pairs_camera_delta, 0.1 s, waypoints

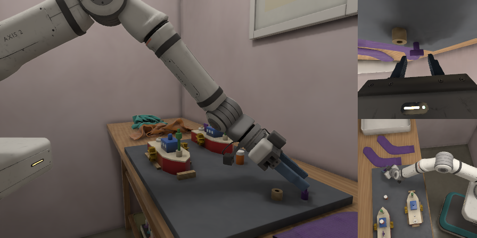R 272 133 508, 72 65 -24, 44 -16 88, 48. Camera 290, -2 -99 -17

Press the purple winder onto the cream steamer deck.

position x=+5 y=+12 z=-1 rotation rx=-0.3 ry=-0.3 rz=-0.4
